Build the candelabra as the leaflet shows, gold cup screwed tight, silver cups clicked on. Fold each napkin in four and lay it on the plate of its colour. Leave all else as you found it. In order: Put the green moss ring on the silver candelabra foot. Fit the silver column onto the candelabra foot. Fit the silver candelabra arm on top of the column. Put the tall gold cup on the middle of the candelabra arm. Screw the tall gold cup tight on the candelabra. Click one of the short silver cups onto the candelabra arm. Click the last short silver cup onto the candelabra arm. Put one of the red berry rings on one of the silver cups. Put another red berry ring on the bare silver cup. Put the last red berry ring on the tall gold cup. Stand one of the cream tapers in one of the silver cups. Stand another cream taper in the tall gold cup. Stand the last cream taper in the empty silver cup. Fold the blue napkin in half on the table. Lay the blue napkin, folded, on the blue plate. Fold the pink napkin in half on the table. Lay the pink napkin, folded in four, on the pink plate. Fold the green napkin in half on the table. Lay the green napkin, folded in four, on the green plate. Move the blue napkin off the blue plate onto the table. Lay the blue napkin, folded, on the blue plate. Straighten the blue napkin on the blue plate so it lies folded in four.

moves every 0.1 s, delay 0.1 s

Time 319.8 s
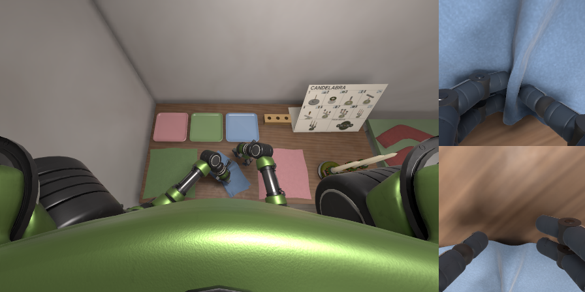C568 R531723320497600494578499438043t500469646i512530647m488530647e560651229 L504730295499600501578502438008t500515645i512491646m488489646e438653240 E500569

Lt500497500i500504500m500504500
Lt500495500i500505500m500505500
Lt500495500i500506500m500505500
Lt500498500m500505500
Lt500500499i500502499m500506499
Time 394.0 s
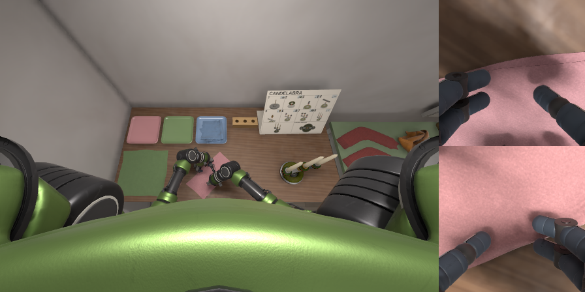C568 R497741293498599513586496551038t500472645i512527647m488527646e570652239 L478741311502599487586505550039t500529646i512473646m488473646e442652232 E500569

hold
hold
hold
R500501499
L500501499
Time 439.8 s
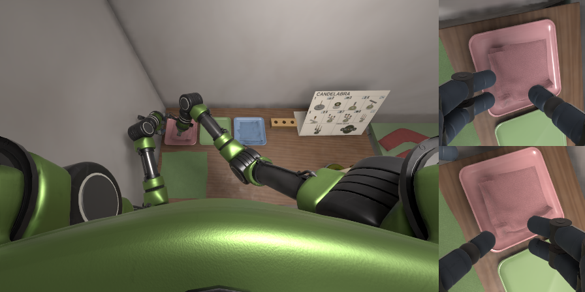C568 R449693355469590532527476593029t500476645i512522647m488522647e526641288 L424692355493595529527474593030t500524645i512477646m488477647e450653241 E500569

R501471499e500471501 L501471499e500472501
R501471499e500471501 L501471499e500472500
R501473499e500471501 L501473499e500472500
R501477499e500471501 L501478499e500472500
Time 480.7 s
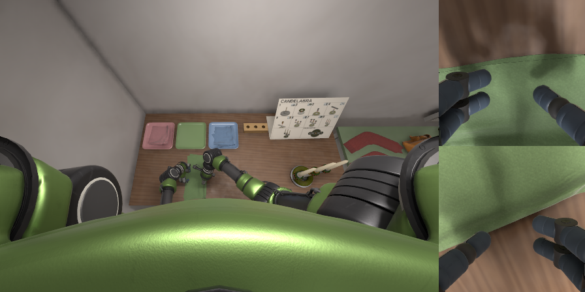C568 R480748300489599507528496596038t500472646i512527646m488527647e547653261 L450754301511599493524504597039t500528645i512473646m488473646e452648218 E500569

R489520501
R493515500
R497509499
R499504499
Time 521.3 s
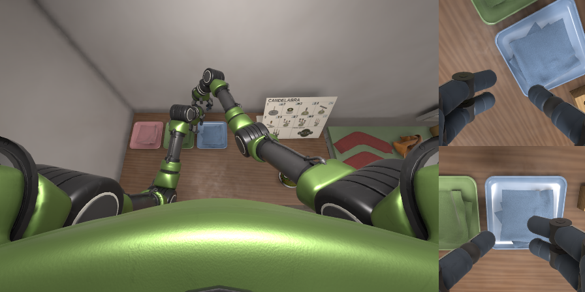C568 R477695388502600505599497512030t500476646i512522647m488523646e532629309 L472695356500600501552500585029t500524646i512478647m488477647e450653256 E500569

hold
hold
hold
hold
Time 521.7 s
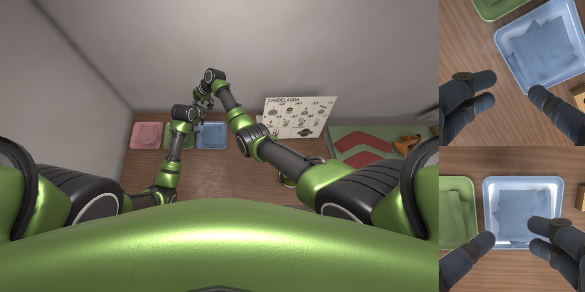C568 R476695388501600505599498511030t500476646i512522647m488523646e529630308 L472694356499600501552500585029t500524646i512478647m488477647e446653257 E500569

R496499499
hold
hold
hold
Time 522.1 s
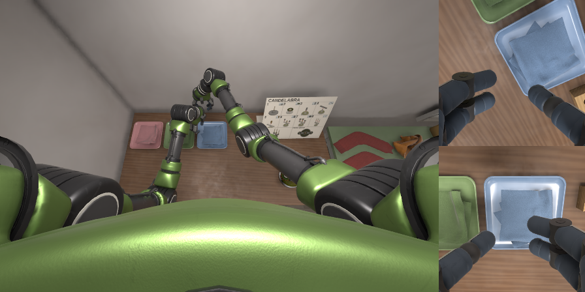C568 R477695388502600505599498512030t500476646i512522647m488523646e531629309 L472695356499600501552500585029t500524646i512478647m488477647e449653257 E500569

hold
R501501499 L501502499
R500506499e500506502 L500506499e500507502
R500513498e500513502 L500513499e500514502
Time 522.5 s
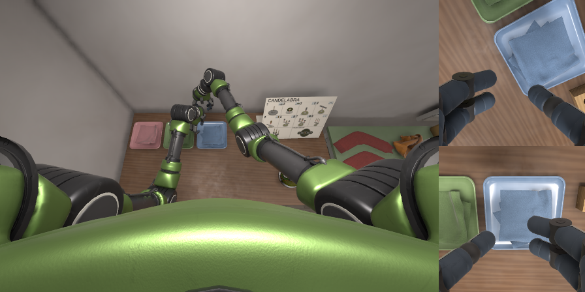C568 R477695388502600505599498512030t500476646i512522647m488523646e530629309 L472695356499600501552500585029t500524646i512478647m488477647e448653256 E500569

R500520498e500520501 L500520499e500521502
R501526499e500523502 L501526499e500524501
R501531499e499524503 L501531499e500526501
R501530499e499525503 L501531499e500527501
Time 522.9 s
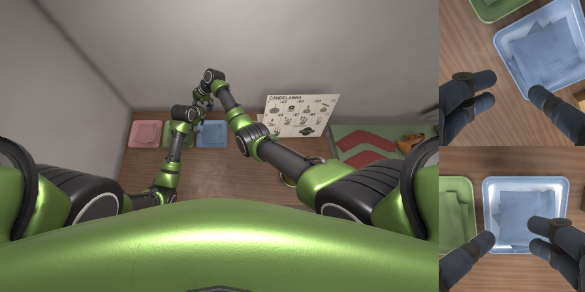C568 R477695388502600505599498512030t500476646i512522647m488523646e530628309 L472695356499600501552500585029t500524646i512478647m488477647e448652257 E500569

R501528499e499525502 L500529499e500527501
R500527499e500525502 L500527499e500527501
R500525499e500526502 L500525499e500527501
R500526499e500526502 L501526499e500527502
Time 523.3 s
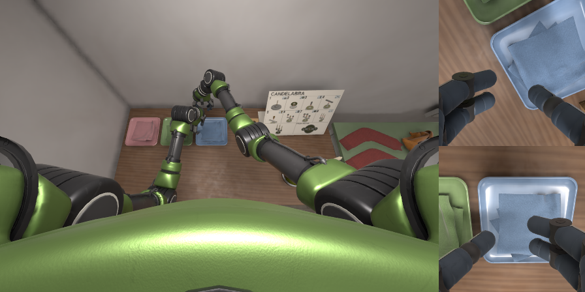C568 R477696388502600505599498512030t500476646i512522647m488523646e530629309 L472696356499600501552500585029t500524646i512478647m488477647e448653256 E500569

R501526499e500526502 L501526499e500527501
R501527499e500526502 L501527499e500527501
R501527499e500526502 L500527499e500527501
R501527499e500526502 L500527499e500527501
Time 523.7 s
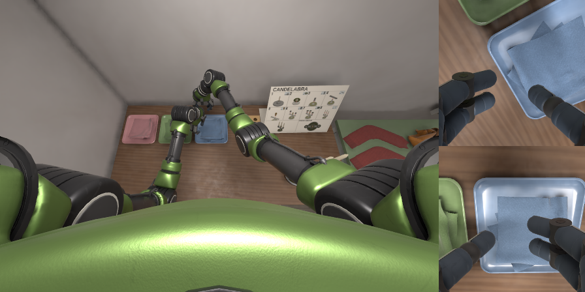C568 R477696388502600505599498512030t500476646i512522647m488523646e530628309 L472696356499600501552500585029t500524646i512478647m488477647e448652256 E500569

R500526499e500526501 L500526499e500527501
R500525499e500526501 L501525499e500527502
R500526499e500526501 L501526499e500527501
R501526499e500526501 L501526499e500527501
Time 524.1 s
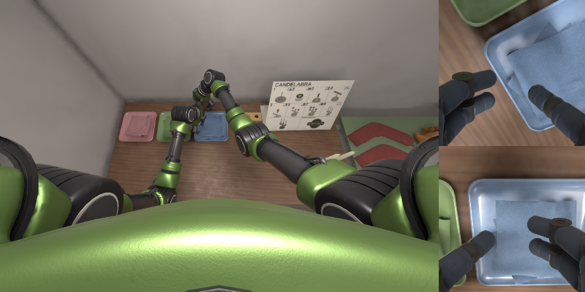C568 R477696388502600505599498511030t500476646i512522647m488523646e530628309 L472696356499600501552500585029t500524646i512478647m488477647e448652256 E500569

R501525499e500526501 L500526499e500527501
R501523499e500526501 L500524499e500527502
R501519499e500526501 L500519499e500526502
R501513498e500519501 L501512499e500519502
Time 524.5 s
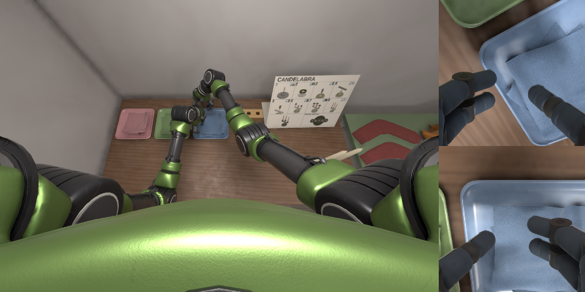C568 R477696388502600505599498512030t500476646i512522647m488523646e530628309 L472696356499600501552500585029t500524646i512478647m488477647e448652256 E500569

L501506499
hold
R500500499
hold
hold
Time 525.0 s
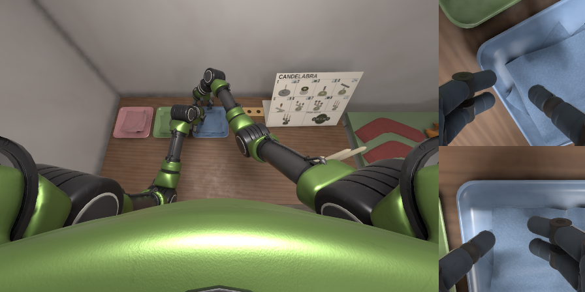C568 R477695388502600505599498511030t500476646i512522647m488523646e530629309 L472694356499600501552500585029t500524646i512478647m488477647e448653257 E500569

hold
R501501499 L500501499t500495500i500505500m500505500
R501503499 L500503499
R502507500 L500507500t500495500i500505500m500505500
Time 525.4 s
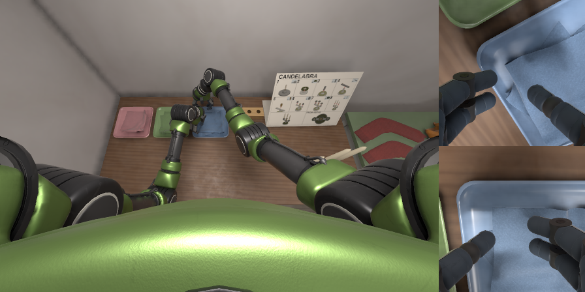C568 R477695388502600505599498512030t500476646i512522647m488523646e530629309 L472695356499600501552500585025t500522646i512480647m488479647e448653257 E500569

R502510500499500500500 L500510500501500499500t500492497i500506498m500506498
R502513501 L500513501t500499500i500501500m500501500
R502515501 L500516500
R502517501499501500500 L500518500t500502501i500499501m500499501
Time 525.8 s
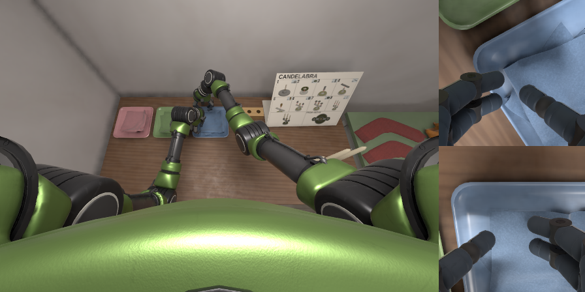C568 R477698388502600504599498512030t500476646i512522647m488523646e530628310 L472698357500600501552499585015t500516645i512484646m488484646e448653256 E500569

R502518501 L500518500500500499500
R501517500 L500517500
R501514500 L500515500
R501511499 L500511499
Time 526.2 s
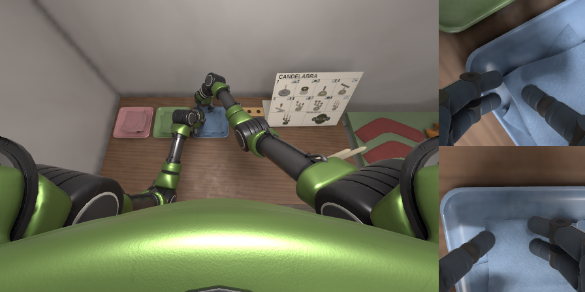C568 R477704389502600504599498511030t500476646i512522647m488523646e529626312 L472704357501600501552499585017t500518645i512483647m488483647e448653256 E500569

R501507499 L501507499
L501504499
R500501499
hold
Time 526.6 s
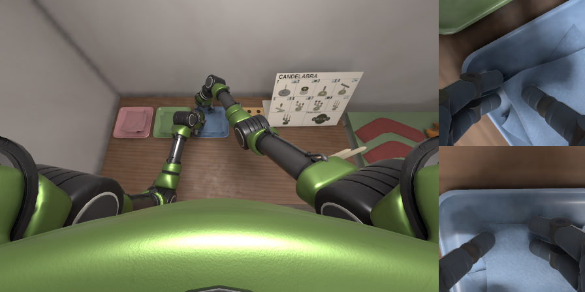C568 R478707389502600504599498511030t500476646i512522647m488523646e528624314 L472707357501600501552499585017t500517645i512483647m488483647e448653256 E500569

hold
hold
R501499498
L500499499
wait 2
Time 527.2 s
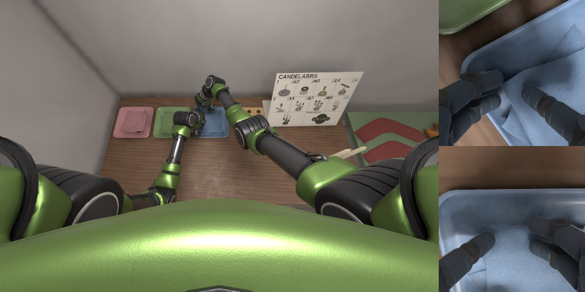C568 R478707389502600504599498511030t500476646i512522647m488523646e528624314 L472707357501600501552499585017t500517645i512483647m488483647e448653256 E500569

L500499499
hold
L500499499
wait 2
R500500499
L501501499
R501502499 L502502499
R501503499 L502503499
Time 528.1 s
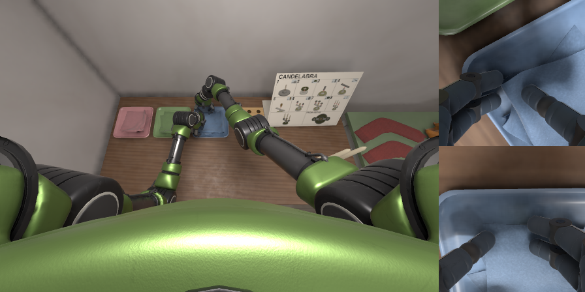C568 R477707389502600504599498511030t500476646i512522647m488523646e528624314 L472707357501600501552499585017t500517645i512483647m488483647e448653256 E500569

L502503500
R501502499
L501501500
hold
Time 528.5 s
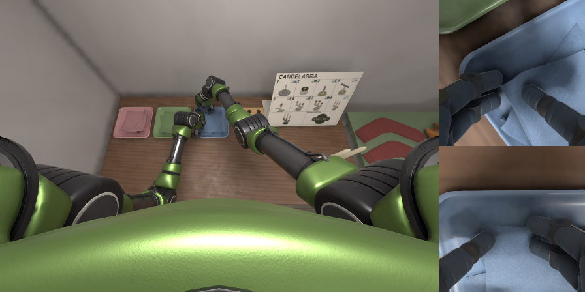C568 R478708389502600504599498511030t500476646i512522647m488523646e528623314 L472708357501600501552499585017t500517645i512483647m488483647e448653256 E500569

Rt500500499
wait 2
R501500498
hold
Rt500502500i500498500m500499500
Rt500505499i500495499m500496499
